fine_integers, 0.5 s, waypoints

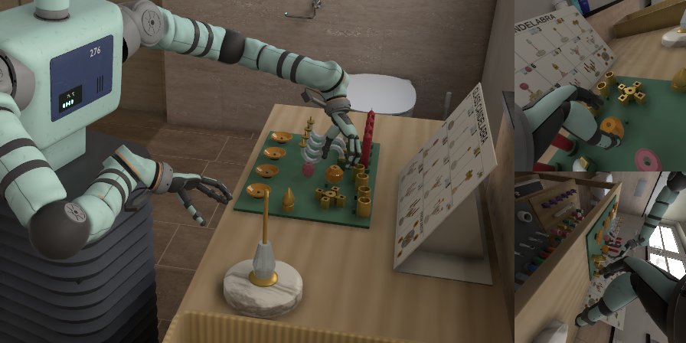R 374 47 84, 81 1 -58, 3 100 7, 79, tips 13 -7 104, 18 84 106, 3 86 105. L 507 408 69, -11 -36 -93, -95 30 0, 59, tips 13 -4 105, 20 -75 106, 5 -75 105. Base. Camera 973 -974 818, -39 79 -48, 89 45 2
37420,4665,8356,764,21945,565,7899,1275,-665,10419,1771,8380,10595,343,8608,10547,50733,40814,6919,16611,-22693,3252,5912,1251,-354,10471,1980,-7521,10571,524,-7531,10521,0,0,0

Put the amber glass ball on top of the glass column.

37424,4663,8348,773,21945,583,7910,1266,-752,10468,1779,8614,10565,339,8612,10578,50638,40896,3273,16707,-22614,3273,5923,1260,-331,10468,1978,-7541,10570,519,-7460,10593,-4,-6,-2
